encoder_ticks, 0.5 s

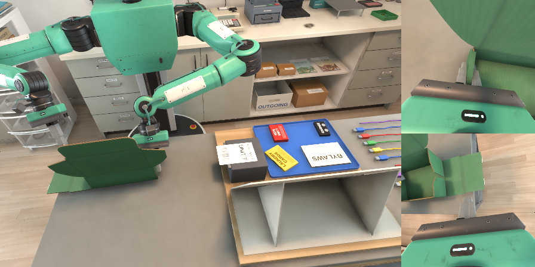R joints 80 76 -80 131 -112 67 -119, 521 -311 83, 50 16 -85, 1 -98 -17, 0. L joints 90 19 -101 98 53 -73 85, 664 -1 24, 56 -3 -83, -4 -100 1, 9. Torso joints 510. Base. Camera 1164 91 659, -70 9 -71, 18 98 -5
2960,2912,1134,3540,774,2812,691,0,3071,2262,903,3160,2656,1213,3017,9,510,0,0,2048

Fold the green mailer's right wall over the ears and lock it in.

2870,2934,1100,3577,558,2711,829,0,3046,2305,930,3184,2636,1279,3035,0,510,0,0,2048
